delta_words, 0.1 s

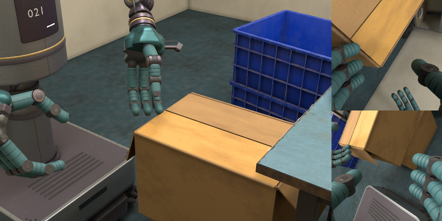R -291 620 954, 75 57 33, -13 62 -77, 104, tips 0 -68 232, 37 64 235, 0 64 235, -37 64 235. L -51 619 1179, 12 62 -77, 21 -78 -59, 104, tips 0 68 232, 37 -66 235, 0 -65 235, -37 -65 235. Camera 1294, -1 49 87, 100 1 0

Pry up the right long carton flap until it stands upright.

R right 0 tipaway 0 open 1t500500500i500500500m500500500r500500500 L up 3 near 1 tipaway 0 close 1t500499500i500501500m500500500r500501500
